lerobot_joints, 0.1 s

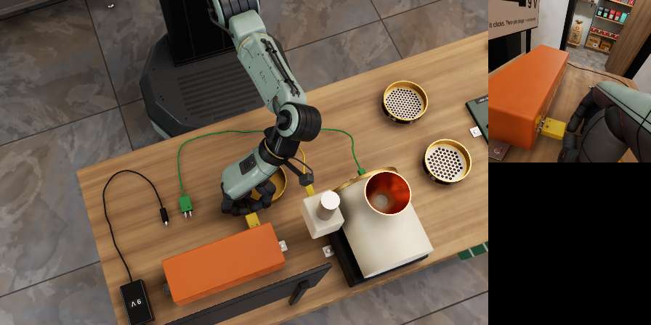R joints -5 26 79 -40 -91 100, 717 -83 21, 34 -3 -94, -8 -100 0, 0, tips 22 43 126, 25 65 128, 8 53 87, -13 49 77. Torso joints 665. Base. Camera 1011 -159 1187, -33 8 -94, 30 95 -2
{"j1.pos": -5.0, "j2.pos": 26.0, "j3.pos": 78.6, "j4.pos": -39.9, "j5.pos": -91.3, "j6.pos": 100.5, "grip.pos": 0, "thumb_x.pos": 22.5, "thumb_y.pos": 42.7, "thumb_z.pos": 126.3, "index_x.pos": 25.2, "index_y.pos": 65.1, "index_z.pos": 127.9, "middle_x.pos": 8.3, "middle_y.pos": 52.7, "middle_z.pos": 87.1, "ring_x.pos": -13.4, "ring_y.pos": 48.6, "ring_z.pos": 77.3, "t1.pos": 665.4, "forward.pos": 0.0, "left.pos": 0.0, "turn_left.pos": 0.0}

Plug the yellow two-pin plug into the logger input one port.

{"j1.pos": -5.0, "j2.pos": 26.0, "j3.pos": 78.5, "j4.pos": -39.9, "j5.pos": -91.3, "j6.pos": 100.5, "grip.pos": 0, "thumb_x.pos": 22.5, "thumb_y.pos": 39.7, "thumb_z.pos": 129.3, "index_x.pos": 24.2, "index_y.pos": 68.1, "index_z.pos": 130.9, "middle_x.pos": 8.3, "middle_y.pos": 52.7, "middle_z.pos": 90.1, "ring_x.pos": -13.4, "ring_y.pos": 48.6, "ring_z.pos": 80.3, "t1.pos": 665.4, "forward.pos": 0.1, "left.pos": 0.0, "turn_left.pos": 0.0}
